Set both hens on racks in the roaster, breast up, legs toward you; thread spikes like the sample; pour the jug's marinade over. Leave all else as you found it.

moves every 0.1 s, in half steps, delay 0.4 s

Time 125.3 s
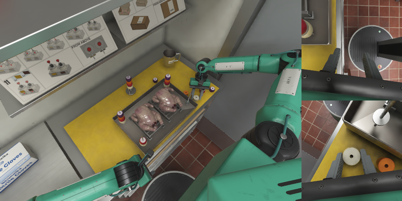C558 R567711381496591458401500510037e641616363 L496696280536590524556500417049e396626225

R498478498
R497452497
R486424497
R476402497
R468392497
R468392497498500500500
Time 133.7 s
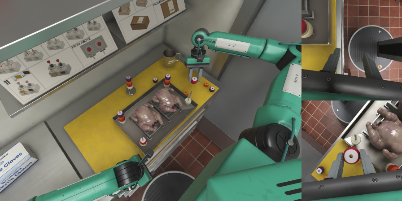C558 R554666381502591458400500494035e638610365 L496696280536590524556500417049e396626225

R487510442
R488516446
R493522466
R499528485
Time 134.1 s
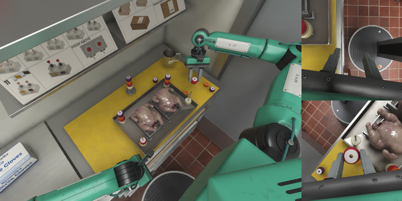C558 R554666379502591458400500494035e638610365 L497696280536590524556500417049e396626225

R500540498
R500552498
R500566498
R500574500
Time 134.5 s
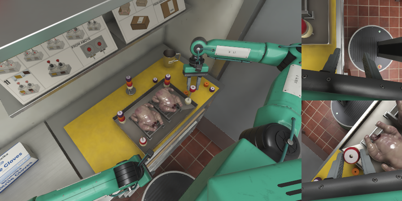C558 R551670369503591458400500493035e639611364 L496696279536590524556500417049e396626225

R500570498500500498500e479504512
R500556498502500498512e483502512
R500532498e490502508
R500510498e495502505
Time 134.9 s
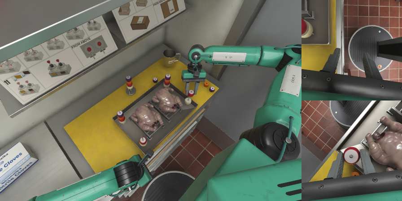C558 R551681369502590457400499493035e638613365 L496696280536590524556500417049e396626225

R500498498500500500500e497500503
Re497500503
hold
hold
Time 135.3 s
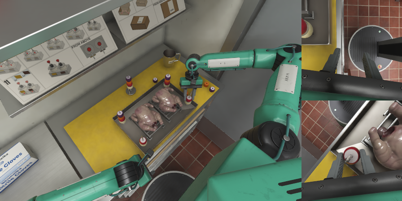C558 R551694369503591458400500493035e635614367 L496696280536590524556500417049e396626225

hold
hold
hold
R501478506
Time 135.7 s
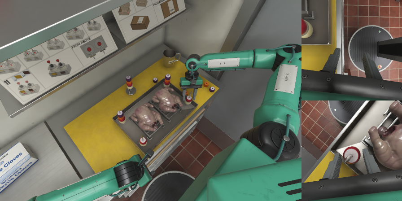C558 R551694369503590457400500494047e635614367 L496696280536590524556500417049e396626225

R500458516
R506452528
R518462537
R541490554
R561518567
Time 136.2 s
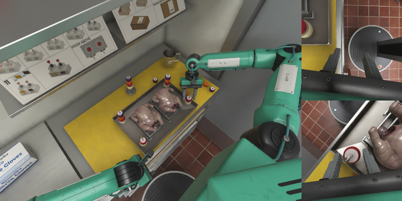C558 R551692370503590458400500493047e635613367 L496696280536590524556500417049e396626225

R571532574
R573534574
R571534574
R571534574502500500500e495498503 Le500500500
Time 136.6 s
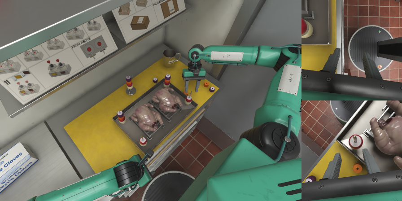C558 R556686379503591458400500494047e637613366 L496696280536590524556500417049e396626225

R573532574
R569530573
R557526556
R540516540
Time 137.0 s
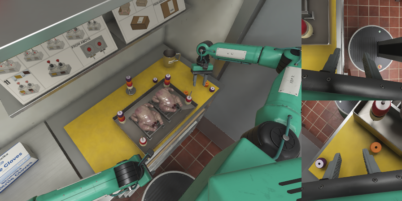C558 R571693395503590457400500494047e640615364 L497696280536590524556500417049e396626225

R518506519
R505500503
hold
hold
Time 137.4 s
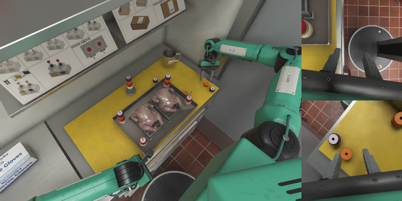C558 R585700410502590457400499494047e638615365 L497696280536590524556500417049e396626225

R501518486
R502538474502498498500
R502542472
R501534478500500500479
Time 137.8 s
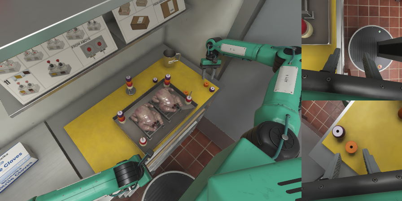C558 R588701413503591458400500494047e637615366 L496696280536590524556500417049e396626225

R499520487
R499506494
hold
hold
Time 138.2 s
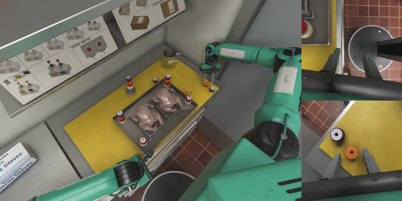C558 R588708409504591458400501493047e637616365 L496696280536590524556500417049e396626225

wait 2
R499482496
R492462490
R475442476
R456434459
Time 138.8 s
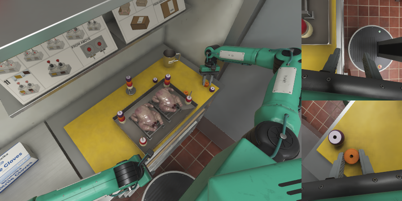C558 R588710408503591458400500493031e637617366 L496696280536590524556500417049e396626225

R443428452
R440428449
R442430450
R442428450
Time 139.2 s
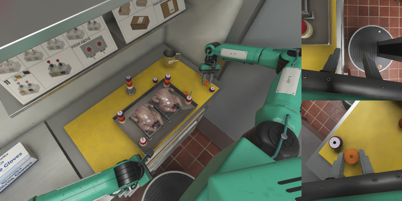C558 R585702405503591458400500493031e640616364 L497696280536590524556500417049e396626225

R442430448
R442428448e486484509 Le500502500
R444430450
R445432453
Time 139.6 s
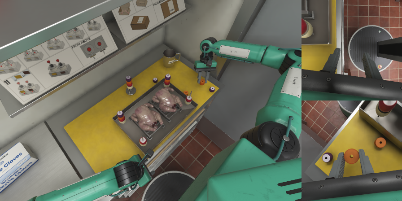C558 R572687395503591459400501493031e642614362 L496696280536590524556500417049e396626225

R457448462
R471464473
R485482484
hold
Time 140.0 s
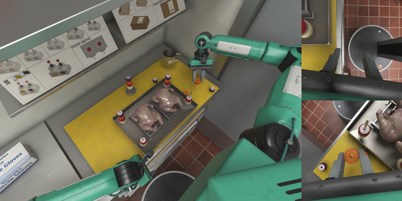C558 R560672385503591459400501493031e640612363 L496696280536590524556500417049e396626225

hold
hold
R497498479
R491500459
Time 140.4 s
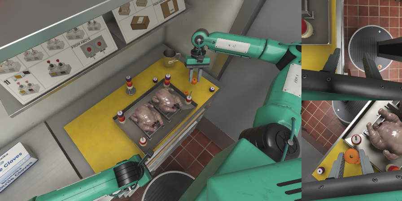C558 R554666380503591458400500493031e638610365 L496696280536590524556500417049e396626225

R488506446
R486510445
R492516463
R498522483
R499526496
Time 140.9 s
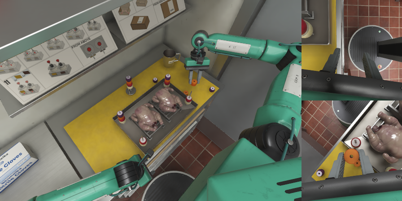C558 R553667376503591458400501493031e638610365 L496696280536590524556500417049e396626225

R500532498
R500546498
R500558498
R500556498
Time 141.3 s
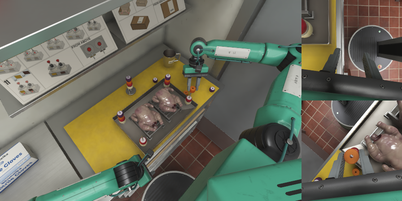C558 R551670369503591458400500493031e639611365 L496696280536590524556500417049e396626225

R500546498500500500511e488500508
R500526498e491498504
Re493496503
hold
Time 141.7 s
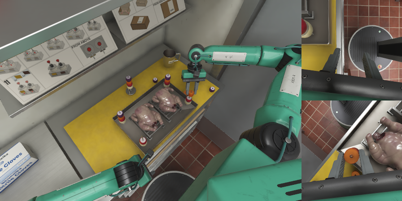C558 R551680369503591458400500493031e637613365 L496696280536590524556500417049e396626225

R499496496
hold
hold
hold
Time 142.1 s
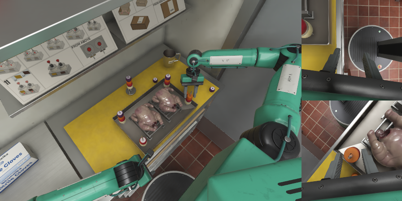C558 R551687369503590458400500493042e636613366 L497696280536590524556500417049e396626225

R501478506
R500458516
R508452527
R523462534500500500504
R552490543
